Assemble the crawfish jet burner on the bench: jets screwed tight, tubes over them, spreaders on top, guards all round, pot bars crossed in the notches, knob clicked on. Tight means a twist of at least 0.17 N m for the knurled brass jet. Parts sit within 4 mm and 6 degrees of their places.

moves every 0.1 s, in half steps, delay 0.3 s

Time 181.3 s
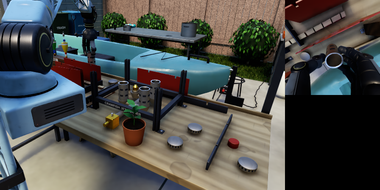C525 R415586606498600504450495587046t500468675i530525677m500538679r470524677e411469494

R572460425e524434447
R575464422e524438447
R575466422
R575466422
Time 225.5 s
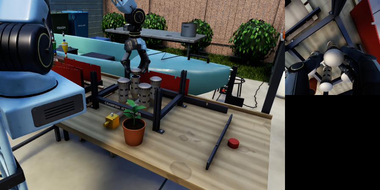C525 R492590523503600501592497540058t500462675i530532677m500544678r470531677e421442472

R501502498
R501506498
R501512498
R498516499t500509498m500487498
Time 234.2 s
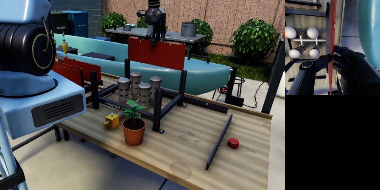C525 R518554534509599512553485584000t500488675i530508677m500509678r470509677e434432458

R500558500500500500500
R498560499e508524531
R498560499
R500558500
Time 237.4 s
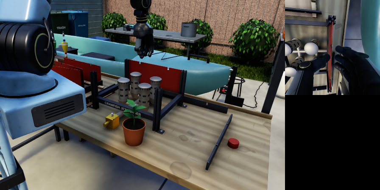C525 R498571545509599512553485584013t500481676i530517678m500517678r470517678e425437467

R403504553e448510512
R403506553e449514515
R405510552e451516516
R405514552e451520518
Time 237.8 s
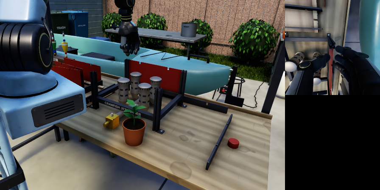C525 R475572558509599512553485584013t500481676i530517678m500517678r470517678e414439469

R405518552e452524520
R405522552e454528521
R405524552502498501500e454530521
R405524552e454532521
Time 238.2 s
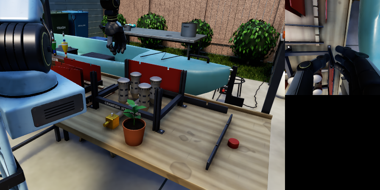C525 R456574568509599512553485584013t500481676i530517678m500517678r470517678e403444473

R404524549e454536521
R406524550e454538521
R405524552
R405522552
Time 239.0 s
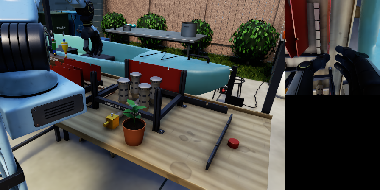C525 R415585591509599513552484584013t500481676i530517678m500517678r470517678e383460483

R440528535
R454526525
R473520513
R487516506
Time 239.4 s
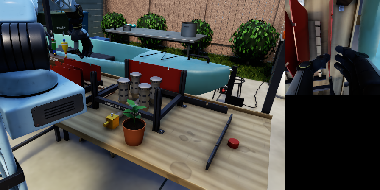C525 R397592601509599512552484584013t500481676i530517678m500517678r470517678e375472488

hold
R500502500
hold
hold
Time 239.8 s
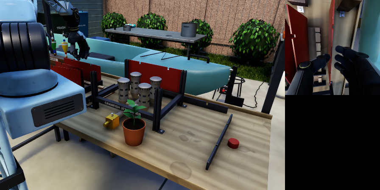C525 R394595603509599513552484584013t500481676i530517678m500517678r470517678e374475490

hold
hold
hold
R503498499
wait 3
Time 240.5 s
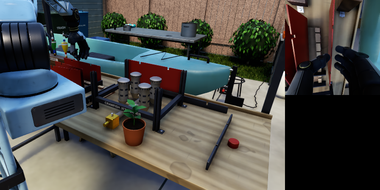C525 R394595602509599513552484584013t500481676i530517678m500517678r470517678e374475489

R500504500
R500510500
R500518500
R500524500
R501528498
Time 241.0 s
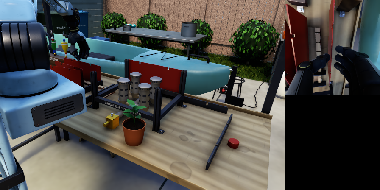C525 R394595602509599513552484584013t500481676i530517678m500517678r470517678e374476490

R501526498t500502500i500498500m500497500r500499500
R498520499t500506500i500495500m500494500r500496500
R498514499i500495500m500494500
R500510500t500506500i500495500m500494500r500496501
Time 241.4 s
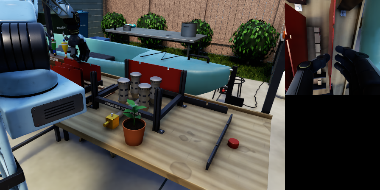C525 R394601602509599513552484584013t500481676i530517678m500517678r470517678e374478491

R503508499t500506500i500494500m500494500r500496501
Rt500501500i500494500m500499500r500495500
Rt500501499i500499499m500498499r500497499
Rt500512494i500494497m500492496r500494497
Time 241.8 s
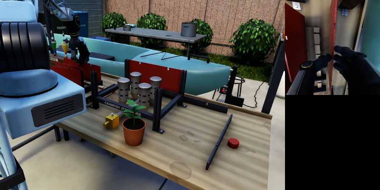C525 R394603602509599513552484584001t500487676i530512678m500511679r470513678e374479492

Rt500523488i500489494m500487494r500490495
Rt500530483i500484493m500483492r500485493
Ri500485493
R500500500t500528484
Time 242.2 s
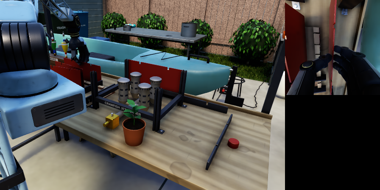C525 R394604602509599513552484584000t500488676i530510678m500510678r470510678e374479492

R500496500
R500490500
R500474500
R503454499
R507438494
R510428485e499458474
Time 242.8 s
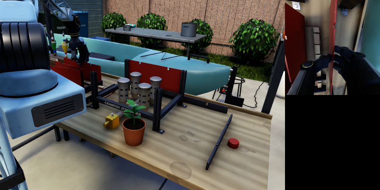C525 R394602602509599513552484584000t500489675i530509678m500510678r470510678e374478491

R518426470
R526428459
R539438442
R547448428
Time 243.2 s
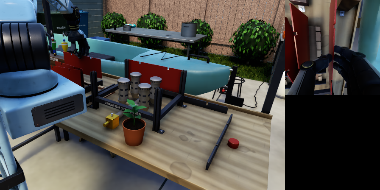C525 R396588599509599513552484584000t500489675i530509678m500510678r470510678e375469486

R550456419
R554458416e517430444
R556460414e518434443
R556460414e522436442
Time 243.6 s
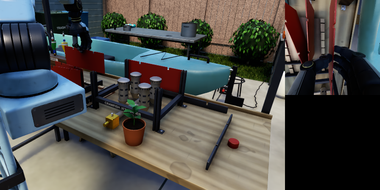C525 R405576585509599514552484584000t500489675i530509678m500510678r470510678e378453475

R555462412e527440440
R556460414e530442439
R556462414e530446439
R556462414e532448437
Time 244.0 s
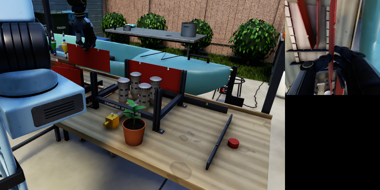C525 R417568567509599514552484584000t500489675i530509678m500510678r470510678e383439462

R557466413e533452436
R557466413e536456434
R559468413e536458433
R557470413e538462433
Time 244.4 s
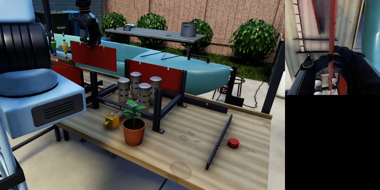C525 R431560546509599514552484584000t500489675i530509678m500510678r470510678e391427448

R558474411e539464431
R558476411e542468430
R557478413e542470428
R558478411e545474427
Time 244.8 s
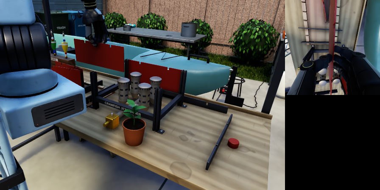C525 R442554529509599514552484584000t500489675i530509678m500510678r470510678e399418432

R558478411
R559480411
R559480411
R559480411
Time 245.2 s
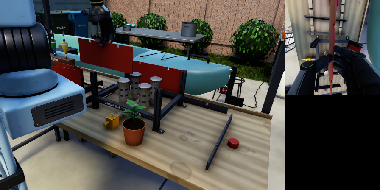C525 R454550510509599514552484584000t500489675i530509678m500510678r470510678e409412415

R559480411
R559482413
R554490420498500499500
R547498428e537504431
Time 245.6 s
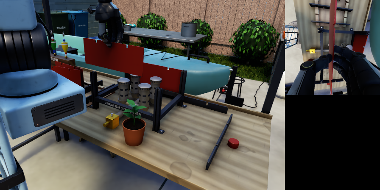C525 R468546488509599514552484584000t500489675i530509678m500510678r470510678e422409396

R539504442
R529508458
R518510475
R509510488
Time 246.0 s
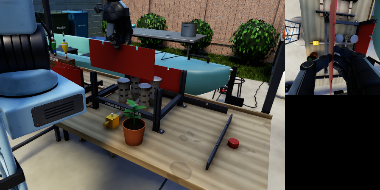C525 R476546474508599514552484584000t500489675i530509678m500510678r470510678e430409380

hold
hold
R500498500
hold
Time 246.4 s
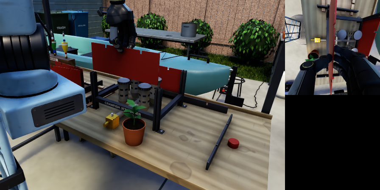C525 R479548471509599513552484584000t500489675i530509678m500510678r470510678e430409379

hold
hold
R500502500
R500508500
R501512503500502500500
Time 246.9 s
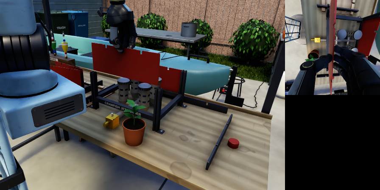C525 R479548471509599513552484584000t500489675i530509678m500510678r470510678e430409380

R501516503
R500522500
R498530499
R498540499
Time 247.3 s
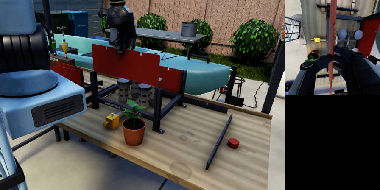C525 R479550471509599513553484584000t500489675i530509678m500510678r470510678e428409384

R497550501
R500556500
R500558500t500527485i500484493m500482492r500486494
R501560498
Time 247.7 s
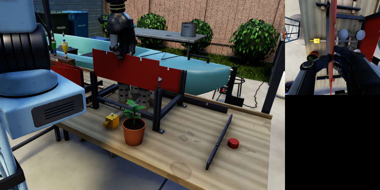C525 R479558471509599513553485584000t500489675i530510678m500510678r470510678e422409397

R503558499
R500558500
R500554500
R501544498
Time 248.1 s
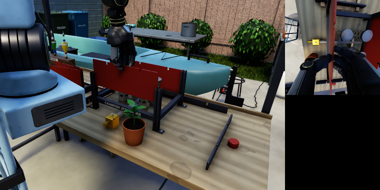C525 R479571471509599512553485584000t500489675i530509678m500509678r470510678e417412418

R501532498
R500520500
R498510499
hold
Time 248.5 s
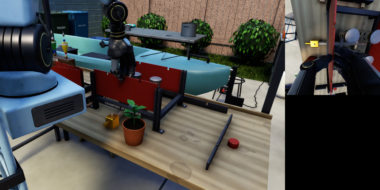C525 R479583471509599512553485584000t500489675i530509678m500509678r470510678e421416429

hold
hold
R500502500t500514493i500492496m500491496r500493497
Rt500501500i500499500m500499500r500499500
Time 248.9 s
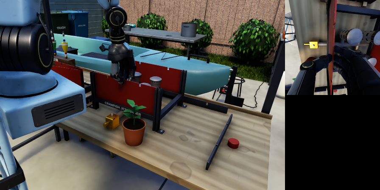C525 R479584471509599513553485584000t500489675i530509678m500509678r470510678e422416430

Rt500499500i500501500m500501500r500501500
hold
R500502500t500500499i500501500m500501500r500501500
Rt500499500
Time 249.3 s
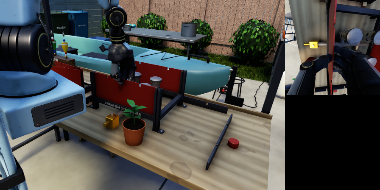C525 R479584471509599513553484584001t500487676i530511678m500511679r470511678e422416430

Rt500495500i500505500m500505500r500505500
R500500500t500498500i500502500m500503500r500502500
R500490500t500495500i500504500m500505500r500504500
R499478502i500503500
R496464505
R489454511
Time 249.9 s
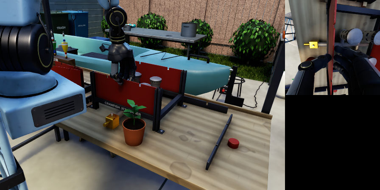C525 R479584471509599513553485584008t500484675i530514678m500515679r470515678e422416430

R476450525i500501500r500501500
R462454539e484486451
R446468557e488492470
R437480570500502500500
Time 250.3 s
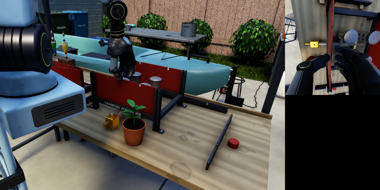C525 R476575474509599513553484584013t500481675i530517678m500517679r470517678e417413421

R427492579
R423498580
R424502580
R424504580502502501500
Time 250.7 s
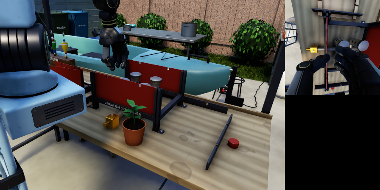C525 R465570486509599513553484583013t500481675i530517678m500518679r470517678e412413419

R423508580e447522548
R423510580
R423514580
R425518578499502502500
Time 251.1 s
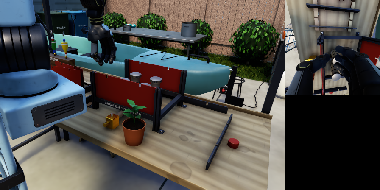C525 R449570504510599512554484583013t500481675i530517678m500518679r470517678e401416429

R427520579
R424520580
R424518580e449538545
R425518578504502501500e447540544
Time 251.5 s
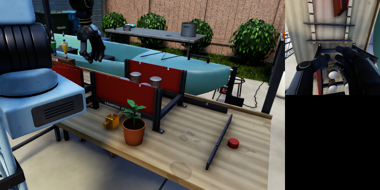C525 R432574521510599512555485582013t500481675i530517678m500518679r470517678e390423440

R425520578
R425520578
R427520579
R424520580
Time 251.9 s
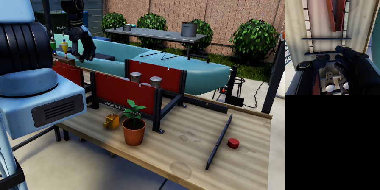C525 R415578539510599512556485582013t500481675i530517678m500518679r470517678e379432451

R424520580502502501500e452556542
R425520578
R429522574
R438526568
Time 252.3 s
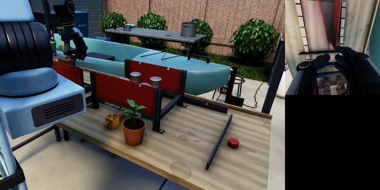C525 R399583556510599512556485581013t500481675i530517678m500518679r470517678e369444460

R451526554
R464524540502500501500
R478520524
R491516512
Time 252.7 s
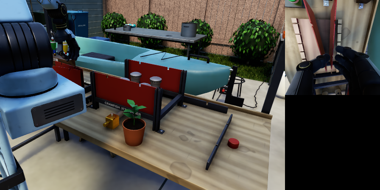C525 R384588572510599512557484581013t500481675i530517678m500518679r470517678e362455469

hold
hold
hold
R501504498
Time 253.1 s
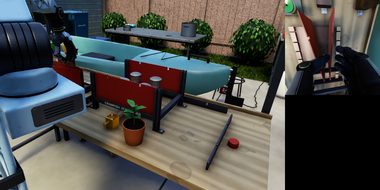C525 R380593576510599512557484581013t500481675i530517678m500518679r470517678e361459471

R500510500
R500518500
R499524497e489516506
R499526497e489516506
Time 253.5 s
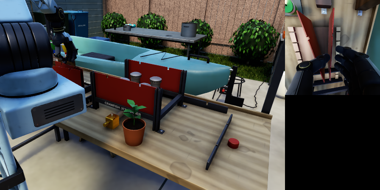C525 R380593576510599513557484581013t500481675i530517678m500518679r470517678e361460472

R499526497t500501501i500498500m500497500r500498500
R503522499t500504501i500495500m500494500r500494500
R502516501t500505500i500495500m500494500
R500510500t500506500i500495500m500494500r500494500
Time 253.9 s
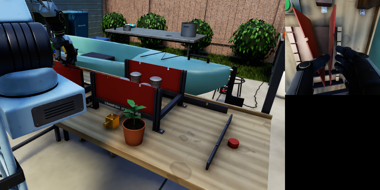C525 R379598576510599513557484581013t500481676i530517678m500517679r470517678e359463473

R500506500t500506500i500495500m500494500r500494500
Rt500505500i500495500r500495500
Rt500505497i500497498m500496498r500497498
Rt500516492i500492496m500491495r500492496
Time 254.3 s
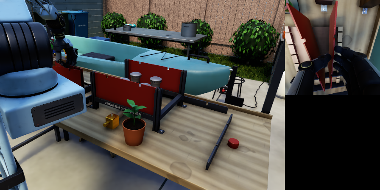C525 R380602576510599513557484581002t500486676i530512678m500511679r470511678e359464474

Rt500526485i500487493m500485492r500487493
Rt500528484i500486493m500484492r500485493
Rt500528484
Ri500486494m500484493
